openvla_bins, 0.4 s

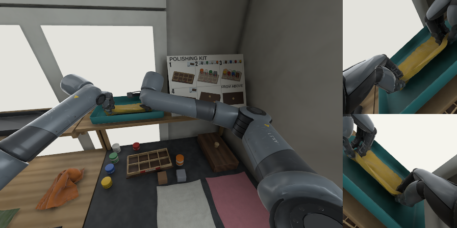R -133 -33 675, -7 75 66, -33 -64 69, 0, tips 15 37 124, 24 52 125, 6 51 126, -13 48 121. L -304 -19 648, 0 74 67, 1 67 -74, 0, tips 17 -37 123, 24 -52 124, 6 -53 125, -13 -47 121. Base. Head -25 32. Camera 720, 0 -85 -53

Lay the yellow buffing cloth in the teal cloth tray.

128 130 128 125 128 127 0 128 126 128 129 130 129 128 129 128 128 128 128 128 129 128 124 128 128 0 127 130 129 128 127 129 128 127 128 128 128 128 128 128 128 128 128
